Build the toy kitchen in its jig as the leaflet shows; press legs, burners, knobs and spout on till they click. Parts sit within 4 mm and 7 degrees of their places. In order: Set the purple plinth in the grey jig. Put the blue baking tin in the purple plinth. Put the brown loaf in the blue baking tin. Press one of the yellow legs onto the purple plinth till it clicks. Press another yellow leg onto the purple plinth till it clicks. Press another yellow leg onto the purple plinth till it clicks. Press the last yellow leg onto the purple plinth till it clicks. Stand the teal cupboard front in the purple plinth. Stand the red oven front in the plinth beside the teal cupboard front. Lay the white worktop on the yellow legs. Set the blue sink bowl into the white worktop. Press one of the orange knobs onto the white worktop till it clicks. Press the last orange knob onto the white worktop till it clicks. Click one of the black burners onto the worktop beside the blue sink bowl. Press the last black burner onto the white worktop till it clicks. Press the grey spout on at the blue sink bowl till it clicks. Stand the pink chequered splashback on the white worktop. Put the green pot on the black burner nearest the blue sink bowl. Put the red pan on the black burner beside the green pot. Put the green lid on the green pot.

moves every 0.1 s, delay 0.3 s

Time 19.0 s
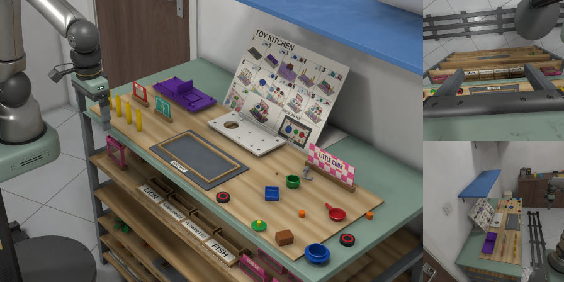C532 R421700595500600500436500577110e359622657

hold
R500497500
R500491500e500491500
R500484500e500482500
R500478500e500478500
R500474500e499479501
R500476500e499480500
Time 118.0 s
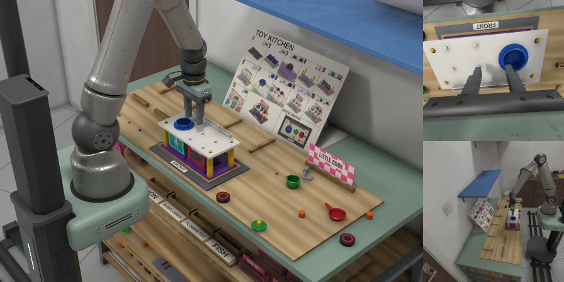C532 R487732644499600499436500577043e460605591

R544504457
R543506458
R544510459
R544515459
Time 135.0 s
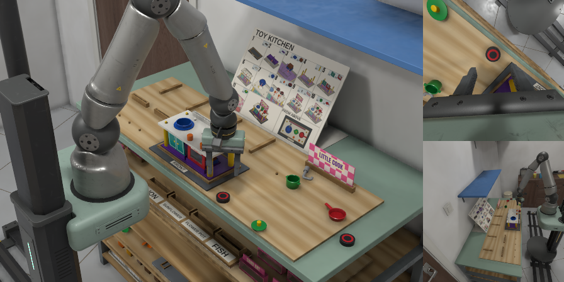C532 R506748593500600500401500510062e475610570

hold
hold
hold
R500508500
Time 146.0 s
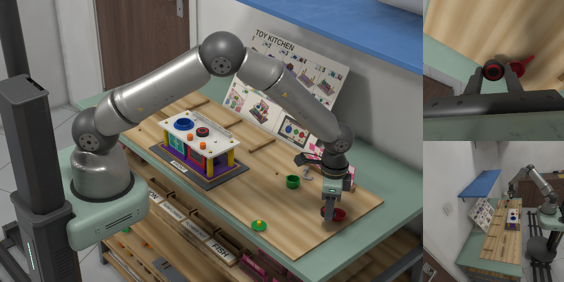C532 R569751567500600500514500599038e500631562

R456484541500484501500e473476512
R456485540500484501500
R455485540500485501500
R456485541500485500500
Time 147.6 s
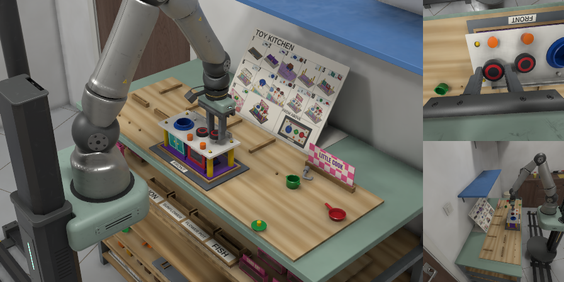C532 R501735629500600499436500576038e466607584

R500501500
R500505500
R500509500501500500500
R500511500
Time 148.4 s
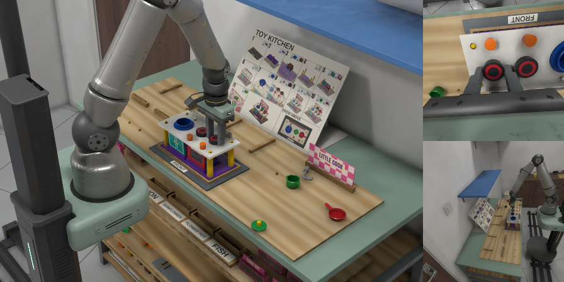C532 R501740629500600500436500577038e469608586

hold
R500502500
R500501500500500500510
R500500500
hold
R500500500
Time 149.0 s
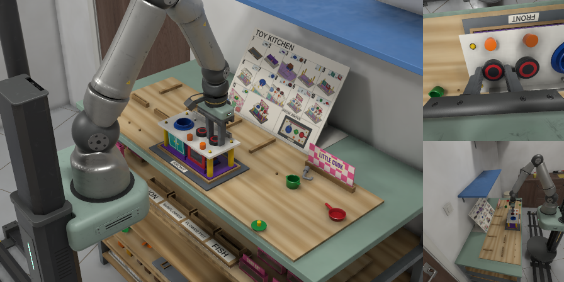C532 R501740629500600500436500577038e469608586

R500499500
R500491500
R502483499499503501467
R508481496498512503500
R515484493497522506500
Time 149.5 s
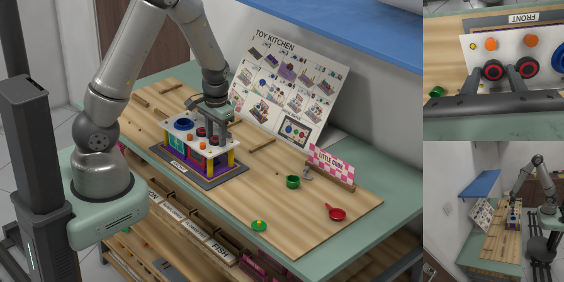C532 R501739629500600500436500577048e468607585

R522490490496531509500
R526497489496537511500
R527502490498540512500
R527505490499541513500
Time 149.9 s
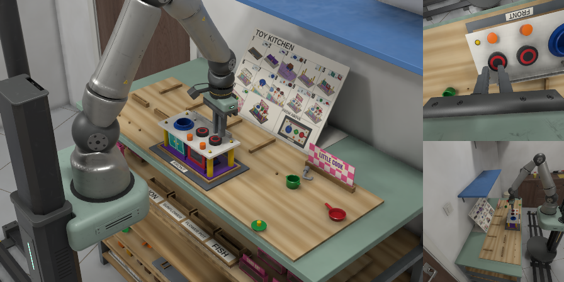C532 R504732628495600498451500587015e466606584

R528509491501541513500e532519489
R529513492504540512500
R529514492506540511500
R530514493507540510500
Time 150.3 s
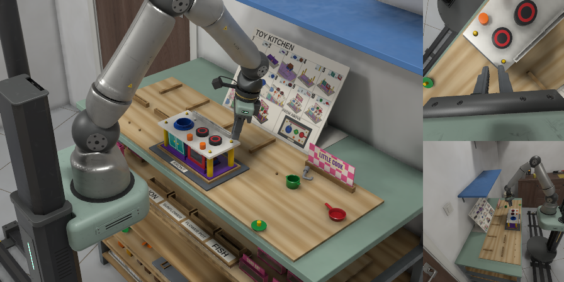C532 R518733623474597505517500599015e481615581

R531515493508540509500
R533515494510540507500
R534514494511540505500
R534514492512540504500
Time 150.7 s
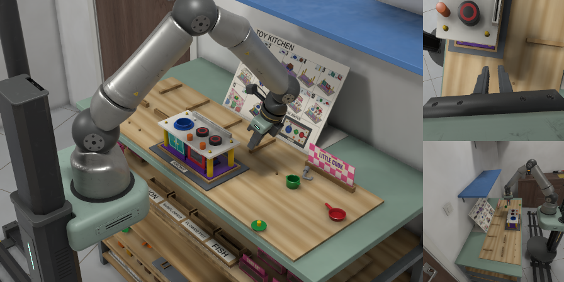C532 R531739620469590532572500570015e492623573

R535514492513540502500
R536514492512539499500e508517456
R534513491511536498500
R529511491510532497500
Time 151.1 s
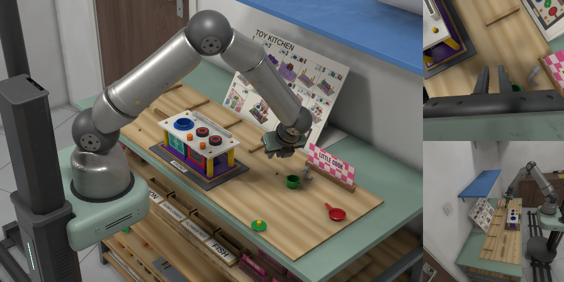C532 R546746617491580560599501514015e498630560

R521509493507524497500
R513507495504515498500
R506504498501507498500
hold
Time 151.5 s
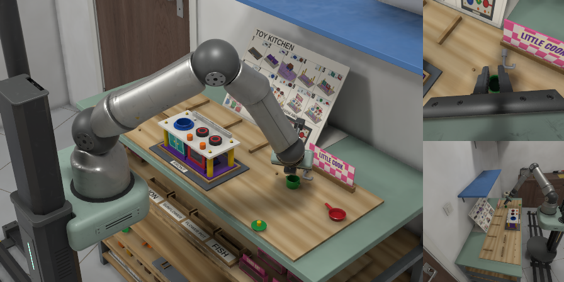C532 R561751613526569567593501463015e501640538

hold
hold
R501504505501497500500
R503508509501495500500
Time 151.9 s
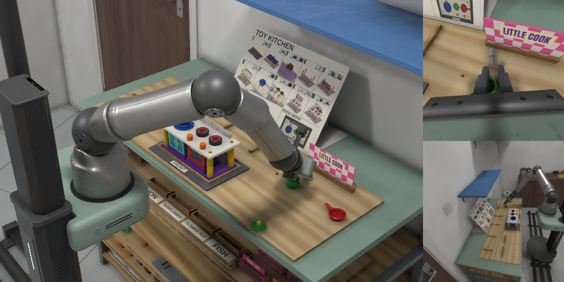C532 R563753612534567566589500454015e501645531

R506511512
R506513513500499500500
R506514514
R506513514
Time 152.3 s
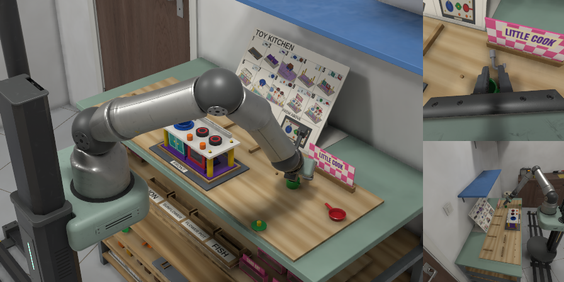C532 R564755615531567568591500458015e504647535

R506511512
R505509510
R502506506
hold
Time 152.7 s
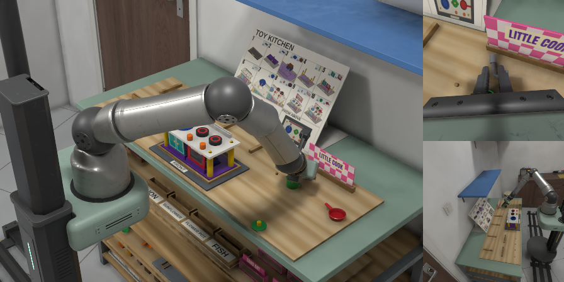C532 R566761621531567568591500458015e509655537

hold
hold
R500500500500500500497
hold
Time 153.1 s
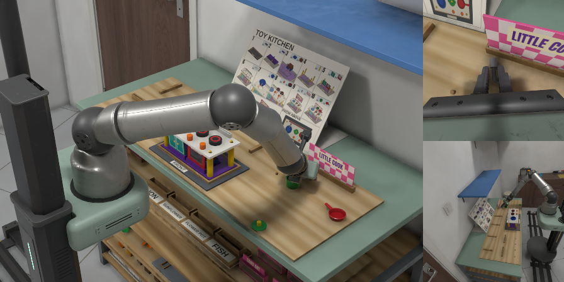C532 R567763623531567568591500458015e510657537

hold
R500500500500500500497
hold
R500500500500500500497
hold
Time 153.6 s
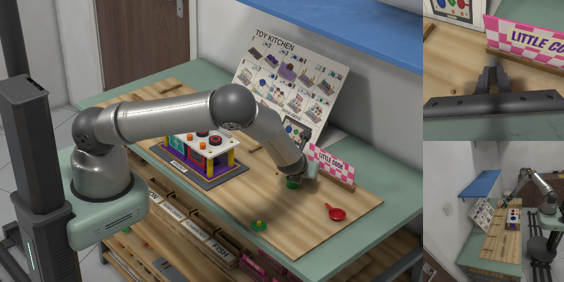C532 R567763623531567568591500458012e510657537

hold
hold
hold
R501490500
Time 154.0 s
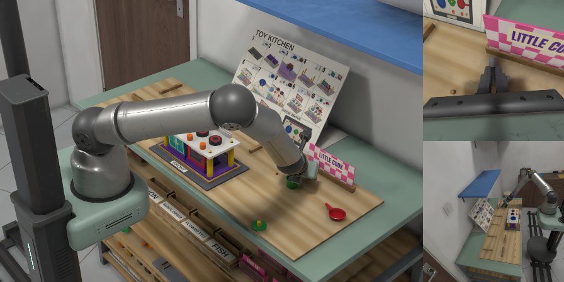C532 R567763623531567568591500458007e510657537

R501480500
R499472500
R499467500
R500462500
R498461502499497501500
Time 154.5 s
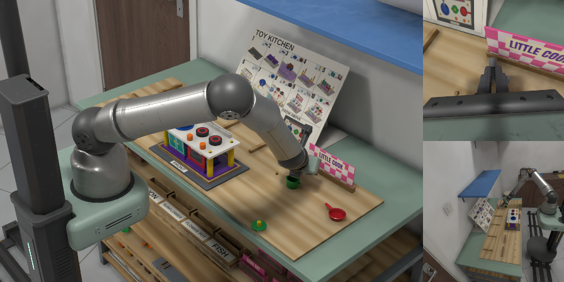C532 R568755623531566568591500458007e507648541

R490468505495487502500
R481477508491476502500
R473487510487465502500
R467494510483458501500
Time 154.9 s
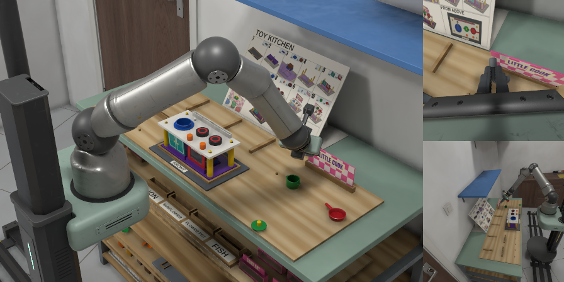C532 R566739624524569568594500466007e499631554

R466497510482456499500
R467496508482455496500
R469497507483455493500
R471497509485455490500
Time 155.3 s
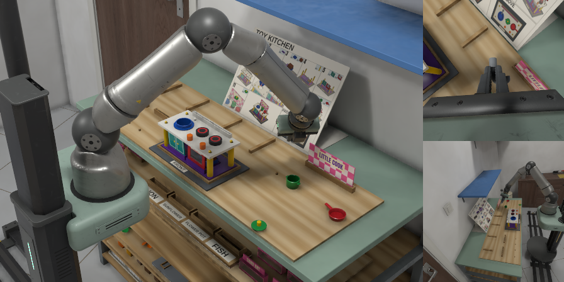C532 R554735627491582557599499516007e496627568

R473496509487455487500e484489523
R474495509489455486500
R475494510492456485500
R476494513495456483500
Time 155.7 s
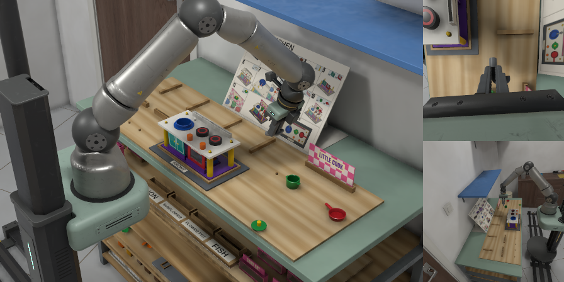C532 R541733631476594522566499575007e492623583

R477494513499456482500
R477493514501456483500
R477493515504456483500
R476493517507456484500
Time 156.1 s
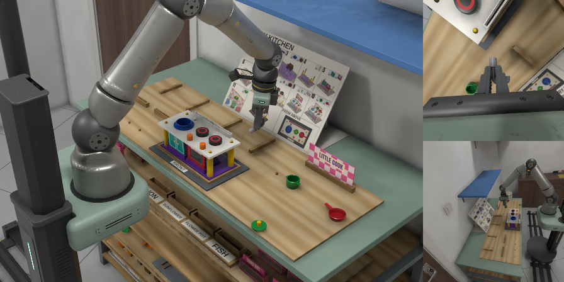C532 R528730636497600501494499600007e477614590

R475492518510457486500
R474493519512457488500
R475495517513460490500
R476496516513464493500
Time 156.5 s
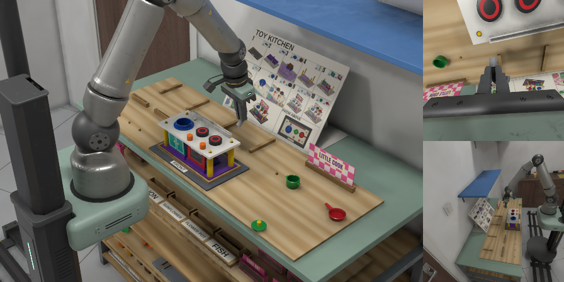C532 R519727642516598513438500579007e468608587

R475499516514464496500e529513457
R473500517516462498500e546527447
R471499517517460500500e559543441
R469499516518458502500e563556446
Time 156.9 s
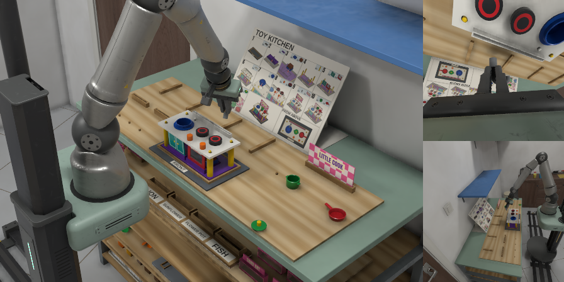C532 R506725651510589544403500522007e470607570

R468500515518459505500e561566459
R471501512515463507500
R479505509510472507500
R488513505505485504500
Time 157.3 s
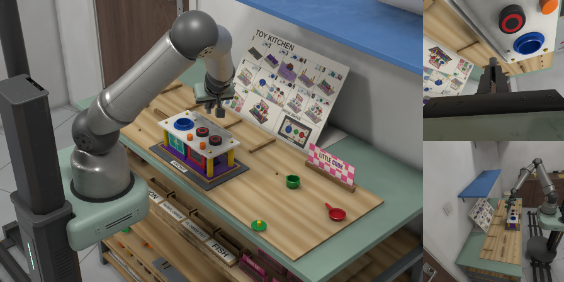C532 R492725658474575561408501461007e496629549

R495515502502495502500
R499509499501499501500
hold
hold
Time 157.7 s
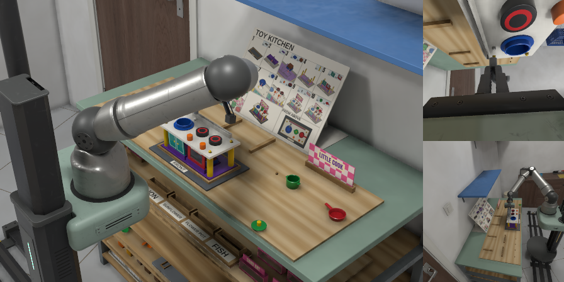C532 R486729660454567558422501437007e507645547

hold
R498503501
R497506501500500499500
R498508501
R499507500
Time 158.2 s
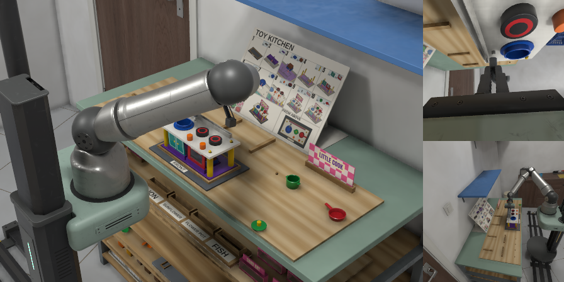C532 R486731660453566559422501437007e509648547

R500504500
hold
hold
R500503500
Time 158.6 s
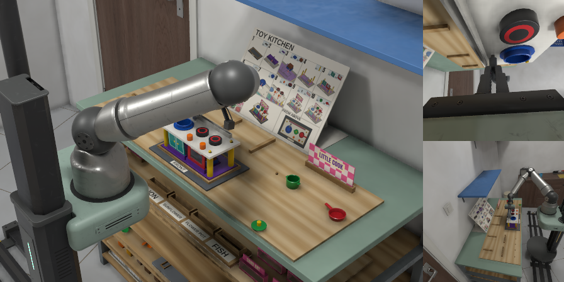C532 R485733660453566559422501437007e509649548

R500506500
hold
hold
hold
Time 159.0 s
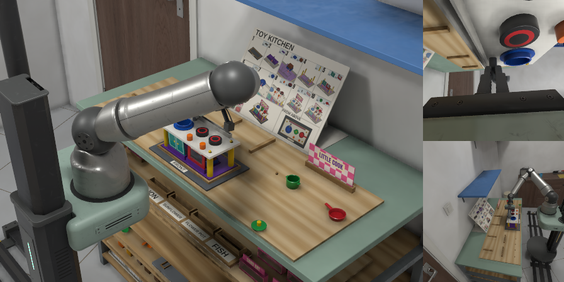C532 R485734660453566559422502437007e510649548

R500501500
R500500501499501500508
hold
R500500500
hold
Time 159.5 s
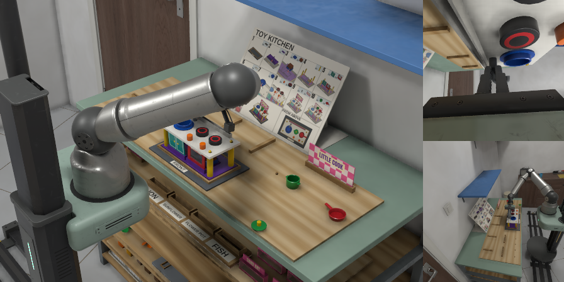C532 R485734660453566559422502437007e510650548

R501498499
R504494495
R508489490
R510485486
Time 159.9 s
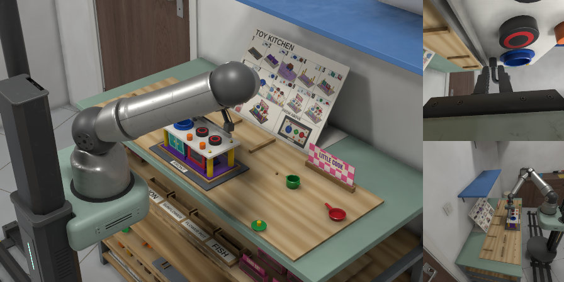C532 R485734660454566559422501438015e509649548

R513484485500500500529
R520489485498499498500
R528496485495499496500
R538503484492500494500
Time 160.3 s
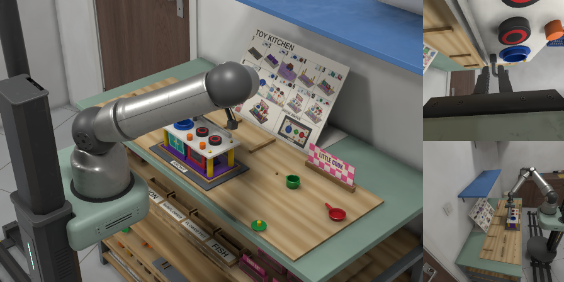C532 R489729656454566559422501438016e506646541

R547506481491500493500
R554507479490500492500
R557507478488500491500
R556507478488499491500
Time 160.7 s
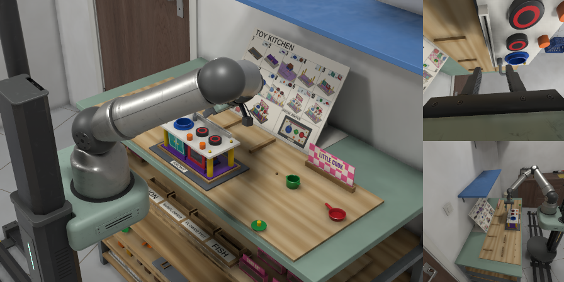C532 R503728648459574552422501437044e503642542

R557508478488499491500
R558508477488500491500
R557507478488500490500
R557507477489500490500
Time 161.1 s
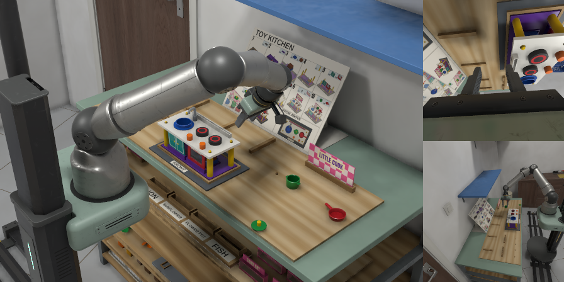C532 R525731640467585540423501436044e503639546

R557508477489500490500
R558508477488500491500
R557507478488500491500
R554507479489500491500
